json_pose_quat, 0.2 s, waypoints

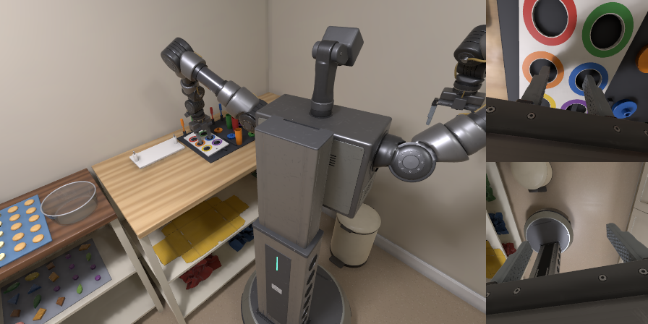R 427 -310 271, 0 0 -100, 0 -100 0, 110. L 151 678 33, 11 -2 -99, 97 -20 11, 50. Base. Camera -635 -289 754, 60 54 -59, 63 -77 -7
{"right": {"position": [0.427, -0.310, 0.271], "rotation": [0.000, 1.000, 0.000, 0.000], "gripper": 0.110}, "left": {"position": [0.151, 0.678, 0.033], "rotation": [0.041, 0.774, 0.631, 0.035], "gripper": 0.050}, "base": [0.000, 0.000, 0.000]}

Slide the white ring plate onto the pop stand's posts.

{"right": {"position": [0.427, -0.310, 0.272]}, "left": {"position": [0.150, 0.678, 0.028], "rotation": [0.041, 0.774, 0.630, 0.036]}}
